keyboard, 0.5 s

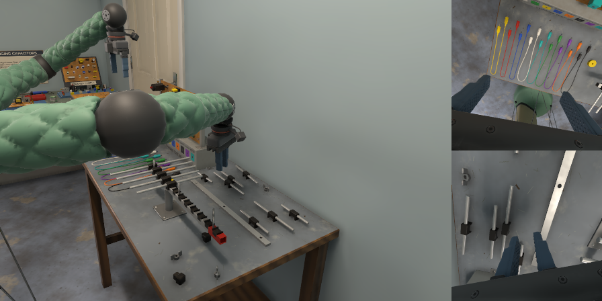R 1 464 1010, 3 100 7, -52 7 -85, 23. L -417 209 1317, 0 100 0, 61 0 -79, 110. Camera 577, 1 38 93, 100 -3 0

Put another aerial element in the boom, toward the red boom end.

R> d30 f53 w39 k3 e22 j3
